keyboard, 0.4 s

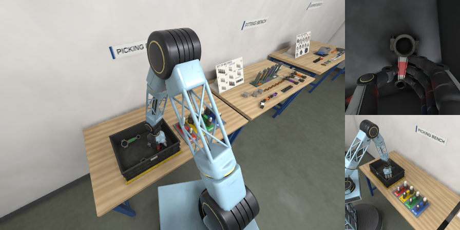R -105 856 471, 2 100 0, 98 -2 20, 16, tips 0 -22 174, 30 21 177, 0 18 177, -30 15 178. Base. Camera 1669, 0 74 68, 100 0 0

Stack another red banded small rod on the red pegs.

> a6 r72 x15 middle 0 -1 0
